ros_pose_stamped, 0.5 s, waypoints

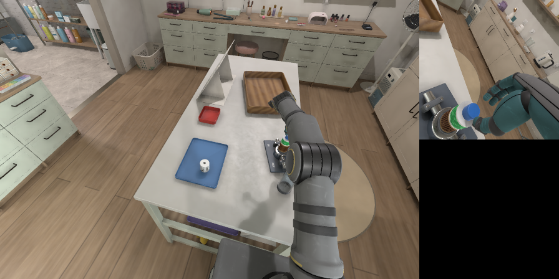R 651 -9 981, 0 0 -100, 50 -87 0, 31, tips 13 19 104, 18 62 105, 3 64 105. Base. Head 16 48. Camera 16 181 1555, 64 18 -74, 27 -96 0
pose: {position: {x: 0.6505, y: -0.0086, z: 0.9811}, orientation: {x: 0.966, y: 0.259, z: -0.003, w: 0.001}}
gripper: {position: 0.0312}
thumb: {thumb_x: 0.0128, thumb_y: 0.0190, thumb_z: 0.1040}
index: {index_x: 0.0180, index_y: 0.0618, index_z: 0.1052}
middle: {middle_x: 0.0033, middle_y: 0.0637, middle_z: 0.1049}
base: {forward: 0.0000, left: 0.0000, turn_left: 0.000}
head: {pan: 0.278, tilt: 0.837}

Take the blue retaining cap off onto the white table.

pose: {position: {x: 0.6563, y: -0.0055, z: 0.9542}, orientation: {x: 0.966, y: 0.258, z: 0.002, w: 0.001}}
gripper: {position: 0.0223}
thumb: {thumb_x: 0.0129, thumb_y: 0.0191, thumb_z: 0.1047}
index: {index_x: 0.0180, index_y: 0.0560, index_z: 0.1050}
middle: {middle_x: 0.0033, middle_y: 0.0525, middle_z: 0.1053}
base: {forward: 0.0001, left: 0.0000, turn_left: 0.000}
